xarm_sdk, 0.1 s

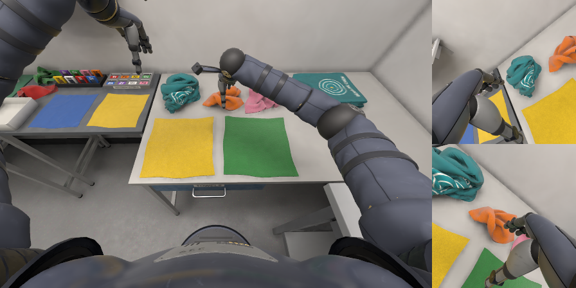R 650 -31 998, 0 0 -100, 100 1 0, 96, tips 15 -8 124, 21 103 125, 4 103 125, -12 103 122, -28 101 104. L 590 212 1183, 0 0 -100, -100 0 0, 96, tips 15 8 124, 21 -103 125, 4 -103 125, -12 -103 122, -28 -101 104. Base. Head 0 56. Camera 121 -1 1427, 56 0 -83, 0 -100 0
right.set_servo_cartesian([650.5, -30.9, 997.6, 179.9, 0.0, 90.6])
right.set_gripper_position(850)
right.move_thumb(15.1, -8.5, 124.2)
right.move_index(21.0, 102.7, 125.2)
right.move_middle(4.0, 103.1, 125.2)
right.move_ring(-12.5, 103.2, 121.7)
right.move_little(-28.1, 101.4, 103.5)
left.set_servo_cartesian([589.7, 212.2, 1183.3, 180.0, 0.1, -90.0])
left.set_gripper_position(850)
left.move_thumb(15.2, 8.5, 124.2)
left.move_index(21.0, -102.7, 125.2)
left.move_middle(4.0, -102.9, 125.3)
left.move_ring(-12.4, -103.0, 121.6)
left.move_little(-28.0, -101.4, 103.5)
base.move(0.0, 0.0, 0.0)
head.move(-0.1, 55.9)

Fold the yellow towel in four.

right.set_servo_cartesian([653.7, -9.8, 988.4, 179.9, 0.0, 90.5])
right.set_gripper_position(797)
right.move_thumb(15.1, -3.5, 125.2)
right.move_index(21.0, 99.7, 126.2)
right.move_middle(4.0, 102.1, 125.2)
right.move_ring(-12.5, 101.0, 121.7)
right.move_little(-28.0, 99.4, 104.5)
left.set_servo_cartesian([602.0, 235.4, 1144.1, 180.0, 0.0, -90.0])
left.set_gripper_position(791)
left.move_thumb(15.2, 2.5, 125.2)
left.move_index(21.0, -99.7, 126.2)
left.move_middle(4.0, -101.9, 125.3)
left.move_ring(-12.4, -100.4, 121.6)
left.move_little(-28.0, -99.4, 104.5)
